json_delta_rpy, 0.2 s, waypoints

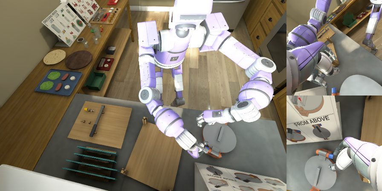R 629 44 852, -28 82 -49, 51 -31 -80, 23, tips 15 21 124, 15 75 125, 6 43 74, -10 40 66. L 514 68 922, 4 -4 -100, 37 93 -2, 31, tips 15 -24 124, 21 -70 125, 4 -70 126, -12 -70 122. Base. Camera 775 -255 1654, -55 0 -83, 11 99 -7

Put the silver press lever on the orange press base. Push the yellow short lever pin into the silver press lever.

{"right": {"position": {"x": -10.3, "y": -39.4, "z": 6.4}, "rotation": {"roll": -0.5, "pitch": -6.5, "yaw": 5.0}, "grip": 0.23, "thumb": {"thumb_x": 0.1, "thumb_y": 0.5, "thumb_z": 0.0}, "index": {"index_x": 0.0, "index_y": -1.8, "index_z": 0.0}, "middle": {"middle_x": 0.0, "middle_y": 0.1, "middle_z": -0.8}, "ring": {"ring_x": 0.0, "ring_y": 0.0, "ring_z": 0.1}}, "left": {"position": {"x": -0.1, "y": 0.1, "z": -0.9}, "rotation": {"roll": 0.1, "pitch": 0.0, "yaw": 0.0}, "grip": 0.33, "thumb": {"thumb_x": -0.1, "thumb_y": -0.1, "thumb_z": 0.0}, "middle": {"middle_x": 0.0, "middle_y": -0.1, "middle_z": 0.0}, "ring": {"ring_x": 0.0, "ring_y": 0.3, "ring_z": 0.0}}, "base": {"forward": 0.0, "left": -0.1, "turn_left": 0.0}}
